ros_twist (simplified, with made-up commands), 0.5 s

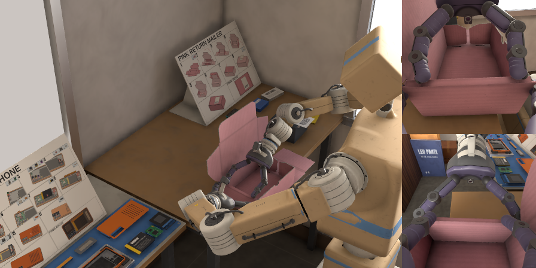R 403 84 888, 6 87 -49, 100 -6 0, 88, tips 0 -53 147, 0 52 147. L 405 89 858, -6 -93 -37, -100 6 0, 126, tips 0 81 141, 0 -82 140. Base. Camera -374 1376 2135, 48 -67 -57, -81 -59 0

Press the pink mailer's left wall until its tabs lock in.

right_twist: {linear: {x: -0.001, y: 0.000, z: -0.020}, angular: {x: 0.00, y: 0.00, z: 0.00}}
right_gripper: {position: 0.088}
right_thumb: {thumb_x: 0.000, thumb_y: -0.002, thumb_z: -0.002}
right_index: {index_x: 0.000, index_y: 0.000, index_z: 0.000}
left_twist: {linear: {x: -0.001, y: 0.000, z: 0.001}, angular: {x: 0.00, y: 0.00, z: 0.00}}
left_gripper: {position: 0.126}
left_thumb: {thumb_x: 0.000, thumb_y: 0.000, thumb_z: 0.000}
left_index: {index_x: 0.000, index_y: -0.003, index_z: 0.000}
cmd_vel: {linear: {x: 0.000, y: 0.000}, angular: {z: 0.000}}
